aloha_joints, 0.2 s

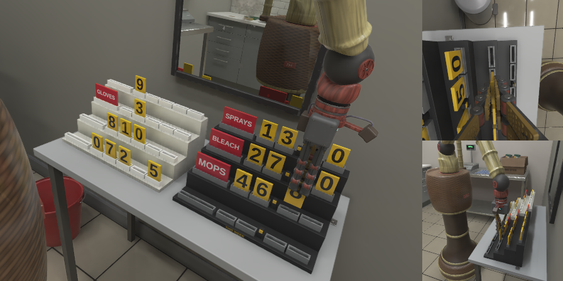R joints 18 46 32 65 1 37 -124, 675 -205 899, 0 1 -100, -96 -26 0, 5. Torso joints 389. Base. Camera 131 -399 1272, 65 58 -49, 71 -69 13
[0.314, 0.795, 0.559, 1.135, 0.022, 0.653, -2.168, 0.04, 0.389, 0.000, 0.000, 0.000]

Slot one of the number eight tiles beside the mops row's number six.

[0.314, 0.803, 0.561, 1.131, 0.021, 0.643, -2.167, 0.00, 0.389, 0.000, 0.000, 0.000]
